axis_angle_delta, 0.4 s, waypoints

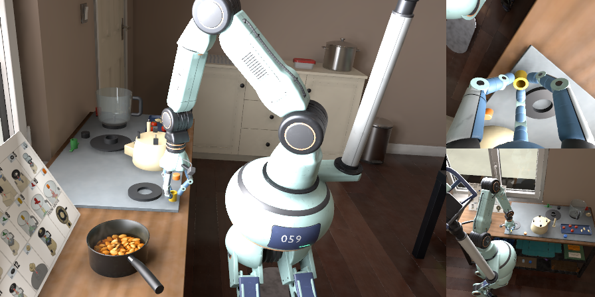R -230 -322 43, -1 -1 -100, -3 -100 1, 26, tips 0 -21 146, 18 11 147, -18 11 147. Base. Camera 912 -442 694, -90 21 -39, 20 98 9

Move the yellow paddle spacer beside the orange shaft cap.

position: -0.1 0.1 -0.4; rotation: 0.11 -0.73 0.67 0.2; gripper: 0.7; thumb: 0.0 0.8 -0.3; index: -1.1 -0.6 -0.5; middle: 1.1 -0.7 -0.5
base: 0.0 0.0 0.0
